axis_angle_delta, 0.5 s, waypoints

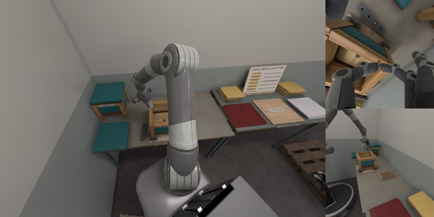R 620 -111 280, 9 -15 -98, 98 16 7, 3, tips 0 -15 157, 30 95 176, 0 11 159, -30 94 176. Base. Head -32 49. Camera 6 116 970, 56 -34 -75, -52 -85 0

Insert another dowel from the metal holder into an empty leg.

position: -2.0 -14.1 1.4; rotation: 0.04 0.07 -1.00 5.1; gripper: 0.0; thumb: 0.0 1.4 -0.9; index: 0.0 -0.1 0.1; middle: 0.0 -2.4 -1.7; ring: 0.0 -0.1 0.1
base: 0.0 0.0 0.0
head: 0.2 0.0
